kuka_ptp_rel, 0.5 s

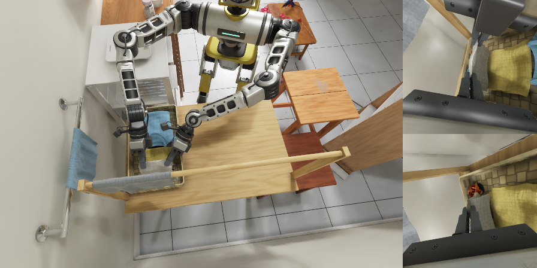R joints 96 36 -107 68 -96 34 -71, 700 -209 113, 69 23 -68, -63 -26 -73, 5. L joints 94 -5 -111 56 53 -37 8, 665 -120 114, 76 -33 -56, -64 -25 -73, 4. Torso joints 281. Base. Camera 829 60 885, -38 -10 -92, -26 97 0

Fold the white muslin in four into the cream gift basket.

R: PTP_REL {A1 -0.04, A2 2.73, A3 -1.32, A4 4.26, A5 -1.03, A6 2.09, A7 1.30}
R: GRIP(6.5)
L: PTP_REL {A1 -1.56, A2 -0.11, A3 0.83, A4 2.78, A5 -0.51, A6 -2.24, A7 2.80}
L: GRIP(0.0)
